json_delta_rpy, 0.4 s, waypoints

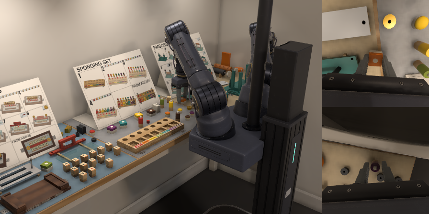R 341 -803 42, 7 -24 -97, -97 -26 0, 30. L 454 -129 26, 0 0 -100, 21 98 0, 31. Base. Camera -778 1435 840, 61 -69 -40, -75 -66 1

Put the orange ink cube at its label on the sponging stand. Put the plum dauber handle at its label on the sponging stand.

{"right": {"position": {"x": 0.0, "y": -0.1, "z": 0.5}, "rotation": {"roll": -0.1, "pitch": 0.0, "yaw": -0.2}, "grip": 0.00}, "left": {"position": {"x": 0.1, "y": -0.1, "z": 0.3}, "rotation": {"roll": 0.2, "pitch": 0.2, "yaw": 0.5}, "grip": 0.00}, "base": {"forward": 0.0, "left": 0.1, "turn_left": 0.0}}
